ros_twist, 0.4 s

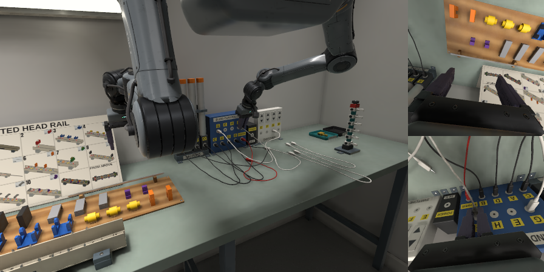R 466 -285 135, 43 0 -90, 0 100 0, 12. L 312 290 202, 25 0 -97, 0 100 0, 94. Base. Camera -411 325 428, 87 -39 -31, -42 -91 -5

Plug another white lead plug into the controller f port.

right_twist: {linear: {x: 0.023, y: -0.001, z: 0.002}, angular: {x: 0.00, y: -0.03, z: 0.00}}
right_gripper: {position: 0.000}
left_twist: {linear: {x: 0.000, y: 0.000, z: 0.000}, angular: {x: 0.00, y: 0.00, z: 0.00}}
left_gripper: {position: 0.094}
cmd_vel: {linear: {x: 0.000, y: 0.000}, angular: {z: 0.000}}
